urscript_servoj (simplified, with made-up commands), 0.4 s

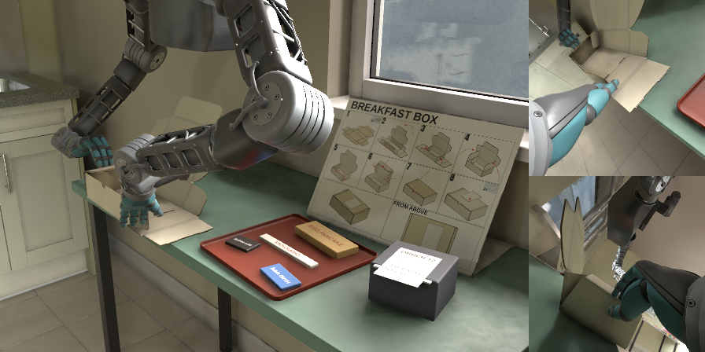R joints -28 46 -10 80 133 -100 -133, 156 -289 866, -13 82 -56, -11 55 83, 19, tips 15 30 125, 20 64 125, 3 66 126, -12 63 121. L joints 14 56 -74 123 44 -48 -35, 192 119 821, 3 14 -99, 13 98 14, 30, tips 56 -104 74, 26 -143 97, 5 -154 102, -17 -145 98. Torso joints 483. Base. Camera 507 1123 1330, -48 -81 -33, -86 51 0
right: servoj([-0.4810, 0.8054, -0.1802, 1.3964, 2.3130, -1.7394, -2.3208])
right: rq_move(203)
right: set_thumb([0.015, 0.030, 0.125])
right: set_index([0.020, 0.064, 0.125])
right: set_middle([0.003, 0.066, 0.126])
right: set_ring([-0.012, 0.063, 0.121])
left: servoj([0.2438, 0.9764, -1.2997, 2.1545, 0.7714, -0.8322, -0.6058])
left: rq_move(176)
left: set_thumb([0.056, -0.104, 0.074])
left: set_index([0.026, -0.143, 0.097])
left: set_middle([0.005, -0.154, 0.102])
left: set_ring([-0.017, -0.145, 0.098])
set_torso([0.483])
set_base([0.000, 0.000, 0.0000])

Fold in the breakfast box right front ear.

right: servoj([-0.4885, 0.7988, -0.1815, 1.3929, 2.2946, -1.6966, -2.3166])
right: rq_move(243)
right: set_index([0.021, 0.055, 0.123])
right: set_middle([0.006, 0.038, 0.111])
right: set_ring([-0.012, 0.064, 0.122])
left: servoj([0.1372, 0.9899, -1.3018, 2.2146, 0.5944, -0.8146, -0.4613])
left: rq_move(173)
left: set_thumb([0.057, -0.103, 0.074])
left: set_index([0.027, -0.144, 0.096])
left: set_middle([0.004, -0.154, 0.102])
left: set_ring([-0.017, -0.145, 0.097])
set_torso([0.481])
set_base([0.000, 0.000, -0.0001])
